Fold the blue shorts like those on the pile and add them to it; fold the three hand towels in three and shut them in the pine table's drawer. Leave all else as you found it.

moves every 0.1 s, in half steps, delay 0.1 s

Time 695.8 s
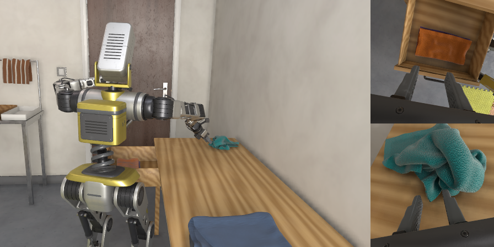C514 R549644694561571536551500414036e517577608 L406597668517599502515500401045e335556631

R513520509
R513516506
R508510503
hold
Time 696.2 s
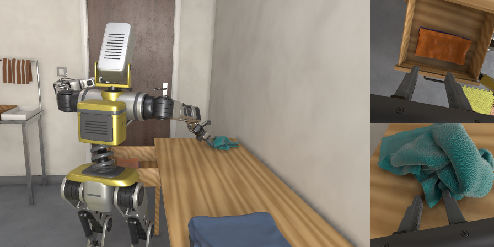C514 R552648696561571536551500414036e513581610 L406597668517599502515500401045e335556631

hold
hold
R499500502500500500465
hold
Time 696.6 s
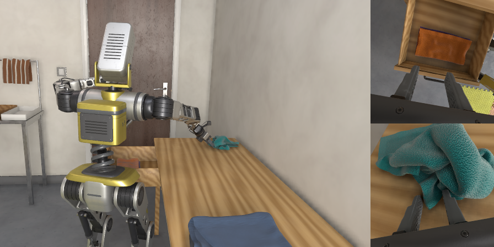C514 R552648696561571536551500414021e513581610 L406597668517599502515500401045e335556631

hold
hold
hold
hold
R499490497500502500500
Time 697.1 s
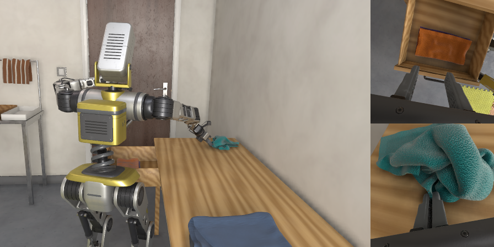C514 R552648696561571536551500414003e513581610 L406597668517599502515500401045e335556631

R499480494
R499476494
R499476494
R497468493
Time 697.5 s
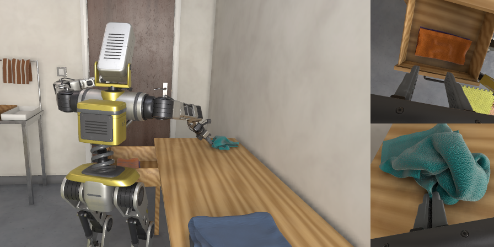C514 R551644695561571536551500414003e517577608 L406597668517599502515500401045e335556631

R496464491
R495462490
R493462488
R493460488
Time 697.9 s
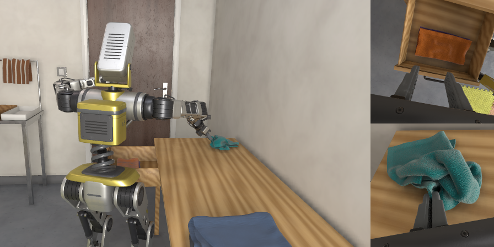C514 R550636693561571536551500414003e523571606 L406597668517599502515500401045e335556631

R495464490
R497478493
hold
hold
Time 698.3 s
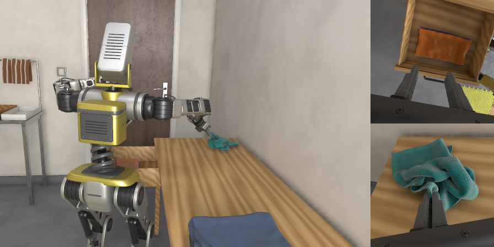C514 R550630691561571536551500414003e526568604 L406597668517599502515500401045e335556631

hold
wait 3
R493474496507504507500 L499494497502500494491
R486446489513508513500 L500488493502500489500
R483430487516512515500 L499486490503500488500
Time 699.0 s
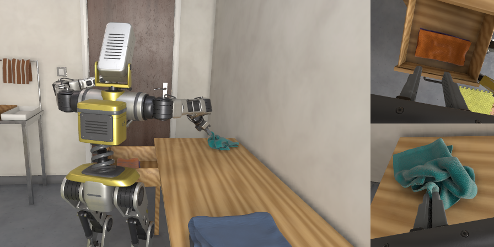C514 R548625690559572538548506413003e529565602 L406596668521598503515500401036e333556630

R481434488518512516500 L500486493502500485500
R484436488517510518500 L500488496502498485500
R484434488517510518500 L502488494501498487500
R483434489517510518500 L501486491501500487500
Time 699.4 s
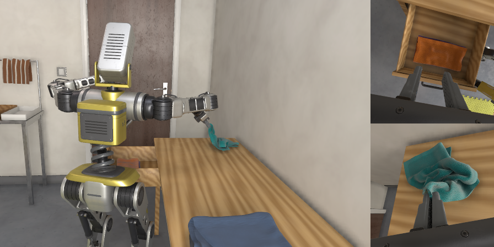C514 R544611687552574543539523411003e535559595 L406593666531595505516500401036e329558628

R483436489517512518500 L500488493501500487500
R483436489518512516500 L499488494503500488500
R484436488516510515500 L500486493503500488500
R484434488515510517500 L500486493501500487500
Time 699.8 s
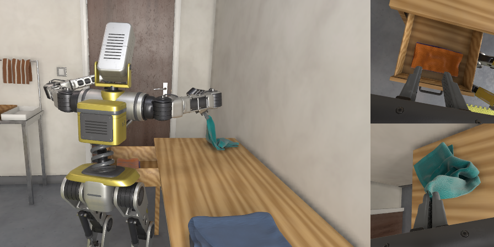C514 R541597685547574548528539412003e539554590 L406590665540592507516501401036e325559625

R481434488517510518500 L500486493501500487500
R474438488516514520500 L499486494502500485500
R466444486514518523500 L500486493502500485500
R461446487515520524500 L500486493502500485500
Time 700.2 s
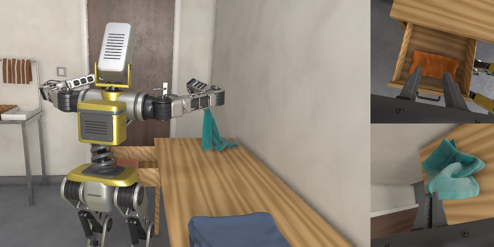C514 R535583682540575552513552415003e541551587 L406587663549587509516501401036e321560621

R462446485515520524500 L502486494502500485500
R464444486514520526500 L502486494502500485500
R461444487513520525500 L500486493502500485500
R461444487514518523500e496478500 L500486493502500485500
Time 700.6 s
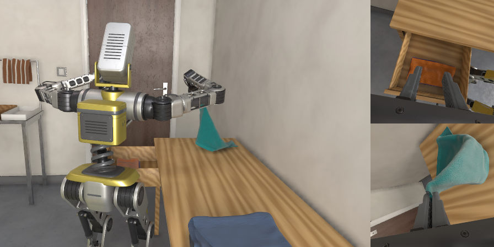C514 R527571679534576555490561421003e540547587 L406584662559580510516501401036e317562618

R461446487515518524500e496478500 L500486493502500485500
R464446486514520526500e496480500 L500486493502500485500
R464444486513520525500 L499486494501498484500
R461442487514520523500 L499486494501498484500
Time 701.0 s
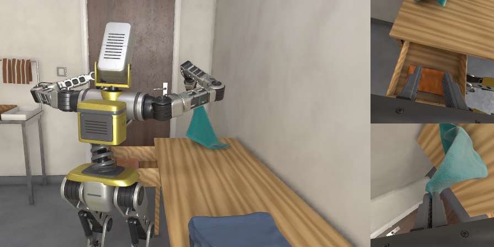C514 R519559676529576558467565431003e539543587 L406581660567573512517501401036e313563614

R461444487515520524500 L500486493502500485500
R462444485515520524500 L500484493502500485500
R462446485514518526500 L499484494502500485500
R455456488509520527500 L499488494503500488500
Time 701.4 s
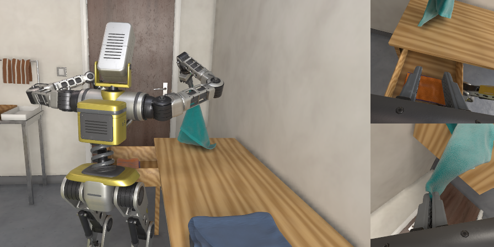C514 R509546672522574563444563446003e537539588 L406577659576564514517501402036e310564610

R450468489505522529500 L500492496502500489500
R447474490503522528500 L500492496502500489500
R448474488503522528500 L499492497502500489500
R447474490502522530500 L500492496502500489500
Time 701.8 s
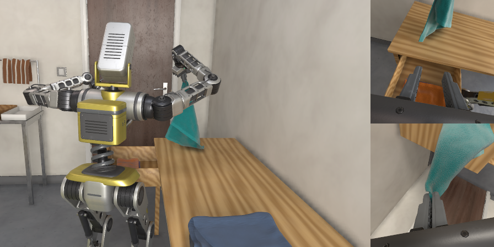C514 R498540670516577561424549458003e533535592 L406575658581557515518501402036e308564607

R447474490504520531500 L500492496502500489500
R447474490505520529500 L499490497502500489500
R448474488502522530500 L499490497501500491500
R447474490502522530500 L499492494499500490500
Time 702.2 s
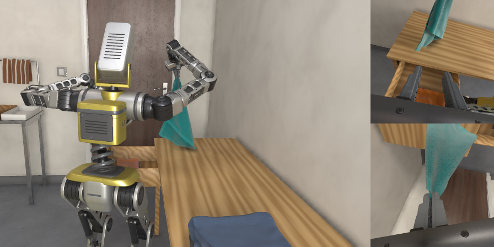C514 R488535668509579561411534471003e528532595 L406573657584552515518501402036e306565604

R447474490502522530500e476478508 L498492496502500489500
R445472489503522528500 L499490497502500489500
R445472489505522529500 L500492496502500489500
R447472490504522531500 L500492496502500489500
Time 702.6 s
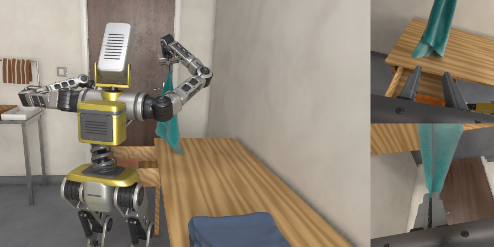C514 R476529665502578562402514487003e523528597 L406572656588545516518501402036e305566602

R449472491502522530500 L500490496501500491500
R447472490502520530500 L499490497501500491500
R449476491503520528500 L498492496501500491500
R468484494503512518500 L499496497502500494500
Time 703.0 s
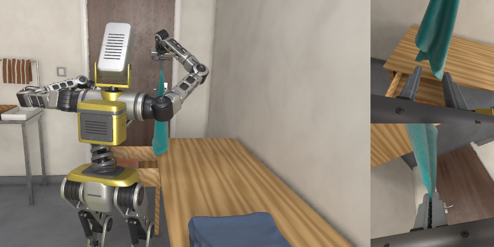C514 R465523663495577564400492502003e517524599 L406570655591538517518500402036e304566599

hold
hold
hold
R500500500500502500500
